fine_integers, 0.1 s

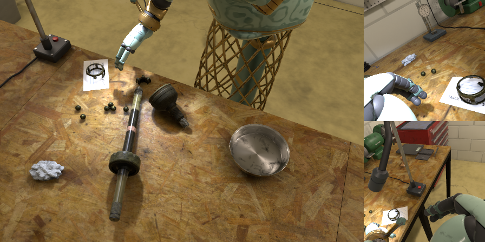R 257 -52 330, 26 72 -64, 73 -58 -36, 81, tips 13 -10 103, 18 89 104, 3 90 105. L 438 84 69, 30 -15 -94, -71 -70 -11, 69, tips 13 2 104, 18 -80 105, 3 -80 105. Camera 543 766 712, -23 -53 -82, -93 36 3
25672,-5180,33009,-22193,-8587,-7236,8060,1260,-1034,10330,1784,8898,10428,338,8963,10528,43759,8438,6869,28250,-12127,5315,6889,1303,152,10443,1761,-8006,10521,335,-7988,10520

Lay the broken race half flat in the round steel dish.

25691,-5446,33229,-22219,-8584,-7274,8060,1258,-1031,10331,1785,8896,10429,337,8961,10529,39625,9734,7468,29446,-10481,4932,6904,1309,142,10446,1757,-8026,10518,340,-8008,10521
